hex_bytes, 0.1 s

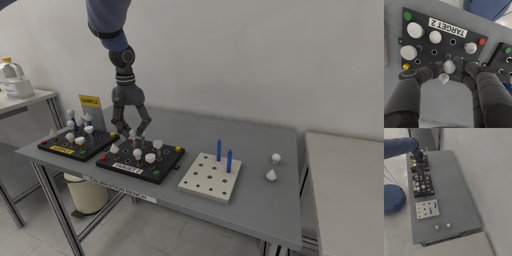R -222 343 663, -2 100 1, -98 -2 17, 19, tips 0 -21 177, 15 20 178, -15 21 178. Base. Camera 462, -1 45 89, 100 2 0

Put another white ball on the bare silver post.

80380281A800800800F9C800800800800800800800800800800800800
